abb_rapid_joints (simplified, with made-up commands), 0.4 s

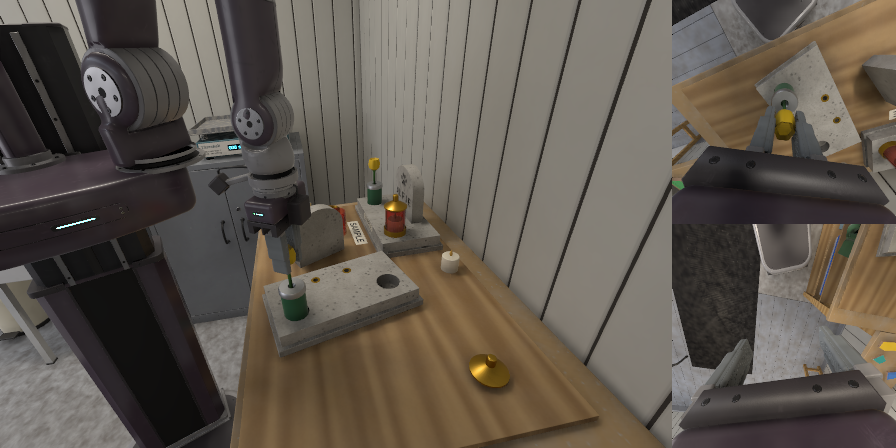R joints -24 7 6 123 0 44 24, 344 -56 348, 0 0 -100, 0 100 0, 94. L joints 40 9 42 130 3 -1 -6, 221 326 169, -1 0 -100, -61 79 0, 26. Torso joints 834. Base. Camera 635 205 460, -78 41 -48, 50 87 -7
T_ROB_R: MoveAbsJ [-24.1,6.9,5.5,123.4,0.2,43.8,24.0], v10, fine, tool0;
T_ROB_R: g_MoveTo 94.0;
T_ROB_L: MoveAbsJ [40.3,9.0,42.2,129.9,3.2,-1.3,-5.8], v10, fine, tool0;
T_ROB_L: g_MoveTo 26.4;
Set_torso [834.1];
Set_base [0.0,0.0,0.0];

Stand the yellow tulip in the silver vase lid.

T_ROB_R: MoveAbsJ [-24.1,7.4,4.7,123.7,0.2,43.7,24.0], v10, fine, tool0;
T_ROB_L: MoveAbsJ [40.5,6.8,46.2,127.3,1.9,-0.7,-4.8], v40, fine, tool0;
T_ROB_L: g_MoveTo 24.6;
Set_base [-0.1,0.0,0.0];
